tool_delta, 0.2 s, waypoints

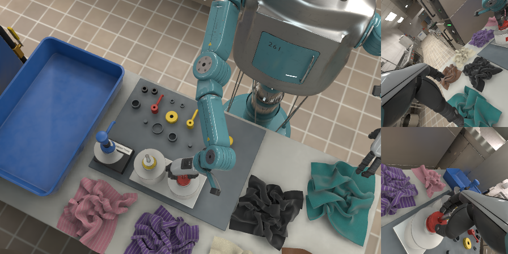R -20 1131 284, 1 100 0, -99 1 14, 31, tips 14 26 123, 24 71 125, 7 72 125. L 501 954 304, 0 100 0, 43 0 90, 96, tips 15 12 123, 21 -106 124, 4 -106 125. Base. Camera 2198, 0 93 37, 100 0 0

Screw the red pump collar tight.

R500500508499500501485t501503500i500497500m500496499 L500499500 B500500500
